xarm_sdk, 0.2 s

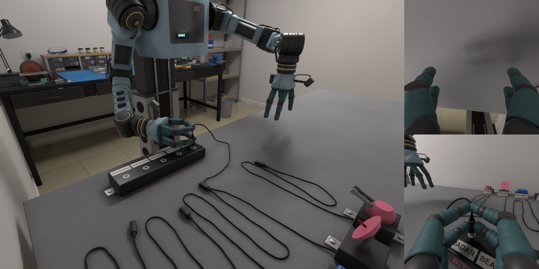R 361 -264 78, 93 37 -1, 37 -93 0, 0, tips 19 -6 128, 19 4 127, -19 11 129, -19 -10 129. L 497 61 97, 0 0 -100, 0 -100 0, 112, tips 19 66 131, 19 -66 131, -19 -66 131, -19 66 131. Base. Camera 742 -681 349, -57 70 -43, 77 63 1
right.set_servo_cartesian([361.2, -264.4, 78.1, 172.7, -89.7, 28.8])
right.set_gripper_position(0)
right.move_thumb(18.7, -6.1, 127.6)
right.move_index(18.6, 3.6, 126.9)
right.move_middle(-18.6, 10.6, 128.8)
right.move_ring(-18.6, -10.3, 128.9)
left.set_servo_cartesian([496.9, 61.2, 96.8, -179.9, 0.1, 0.0])
left.set_gripper_position(850)
left.move_thumb(18.6, 66.1, 131.0)
left.move_index(18.6, -66.1, 131.0)
left.move_middle(-18.6, -66.1, 131.0)
left.move_ring(-18.6, 66.1, 131.0)
base.move(0.0, 0.0, 0.0)

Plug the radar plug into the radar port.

right.set_servo_cartesian([361.3, -263.8, 70.6, 178.3, -89.5, 23.2])
right.move_thumb(18.6, 19.0, 110.3)
right.move_index(18.6, -30.6, 95.8)
right.move_middle(-18.6, -31.2, 93.2)
right.move_ring(-18.6, 31.4, 92.8)
left.set_servo_cartesian([497.0, 61.1, 96.7, -179.9, 0.1, 0.0])
base.move(-0.1, -0.1, 0.0)
